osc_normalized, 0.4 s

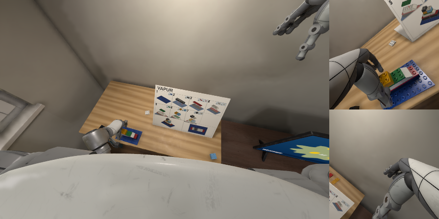R 510 -320 574, -1 -1 -100, 100 0 -1, 104, tips 9 -10 133, 25 112 135, 7 113 135, -11 113 131. L 341 290 68, -1 1 -100, -99 17 1, 28, tips 15 -20 122, 17 -81 123, 7 -47 74, -11 -45 65. Base. Head 6 60. Camera 149 6 764, 48 5 -88, 10 -100 0

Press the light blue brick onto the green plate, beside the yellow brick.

[0.000, 0.000, 0.000, 0.000, 0.000, 0.000, -1.00, 0.000, 0.000, 0.000, 0.000, 0.000, 0.000, 0.000, 0.000, 0.000, 0.000, 0.000, 0.000, 0.003, -0.009, 0.076, 0.000, 0.000, 0.000, 0.47, 0.000, -0.006, 0.004, -0.004, 0.006, 0.003, -0.003, -0.006, 0.018, 0.000, 0.013, 0.031, 0.000, 0.000, 0.000, 0.000, 0.000]
